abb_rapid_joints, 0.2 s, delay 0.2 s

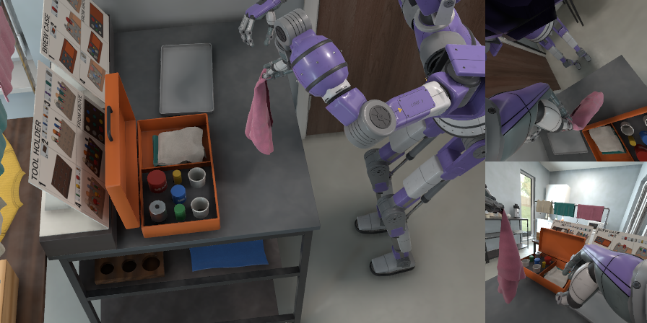R joints 99 73 -74 118 77 -36 44, 518 -168 1073, 12 51 -86, 95 20 25, 35, tips 15 22 124, 21 72 125, 4 72 125, -12 72 122. L joints 125 34 -71 90 106 -98 -111, 525 83 1193, 65 -17 -74, 75 29 59, 0, tips 14 -41 125, 18 -51 126, 4 -50 125, -12 -47 121. Torso joints 448. Base. Camera 718 1292 2507, -6 -58 -81, -99 12 -2
T_ROB_R: MoveAbsJ [98.8,72.7,-73.8,118.4,77.5,-36.3,43.5], vmax, fine, tool0;
T_ROB_R: g_MoveTo 35.3;
T_ROB_R: Set_thumb [15.2,21.7,124.1];
T_ROB_R: Set_index [21.0,72.3,125.3];
T_ROB_R: Set_middle [4.1,71.8,124.8];
T_ROB_R: Set_ring [-12.4,72.2,121.6];
T_ROB_L: MoveAbsJ [125.2,33.6,-70.6,90.3,105.8,-97.6,-110.6], vmax, fine, tool0;
T_ROB_L: g_MoveTo 0.0;
T_ROB_L: Set_thumb [13.6,-40.9,125.3];
T_ROB_L: Set_index [17.9,-51.0,125.6];
T_ROB_L: Set_middle [4.1,-50.3,125.4];
T_ROB_L: Set_ring [-12.3,-46.7,121.4];
Set_torso [448.3];
Set_base [0.0,0.0,0.0];

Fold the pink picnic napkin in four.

T_ROB_R: g_MoveTo 35.5;
T_ROB_R: Set_thumb [14.7,21.4,124.2];
T_ROB_R: Set_index [21.0,72.3,124.9];
T_ROB_R: Set_middle [4.3,71.6,124.5];
T_ROB_R: Set_ring [-12.4,72.0,121.7];
T_ROB_L: Set_thumb [17.7,-64.6,115.3];
T_ROB_L: Set_index [19.3,-37.0,120.1];
T_ROB_L: Set_middle [4.6,-44.5,122.6];
T_ROB_L: Set_ring [-12.3,-47.1,121.1];
